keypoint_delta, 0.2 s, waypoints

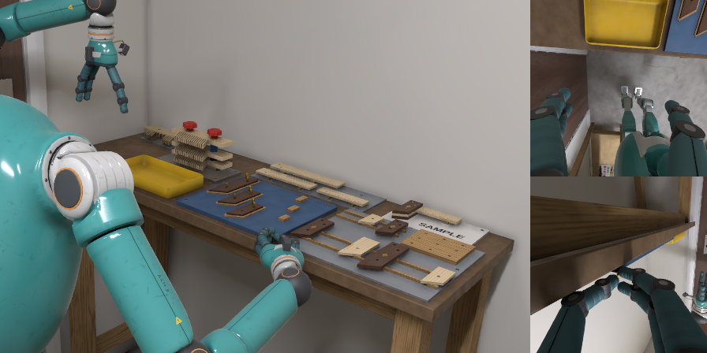R 54 631 1357, -14 2 99, -98 -13 -14, 0, tips 0 -8 146, 12 8 147, -12 5 146. L -368 403 1588, 0 100 0, 79 0 -61, 126, tips 0 75 145, 12 -74 147, -12 -74 147. Base. Camera 640, 2 34 94, 100 -5 0

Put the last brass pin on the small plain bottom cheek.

Rt500506498i500494498m500497498 L500500500 B500500500
